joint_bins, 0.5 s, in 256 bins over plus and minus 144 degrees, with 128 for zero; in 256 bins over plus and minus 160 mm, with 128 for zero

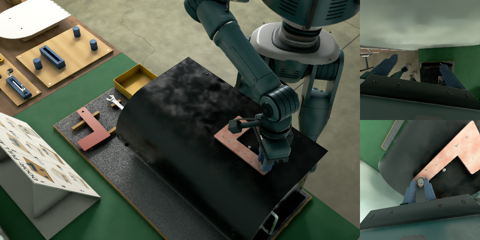R joints 107 9 -120 63 -62 75 112, 567 -64 288, 0 1 -100, -92 -40 -1, 20. L joints 135 2 -128 38 123 -108 63, 559 162 600, 13 31 -94, 66 -74 -15, 110. Torso joints 449. Base. Camera 1154 -137 1106, -63 -15 -77, -23 97 0

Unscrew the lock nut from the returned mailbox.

130 127 125 128 131 127 161 0 128 128 128 128 128 128 128 255 128 128 128 128
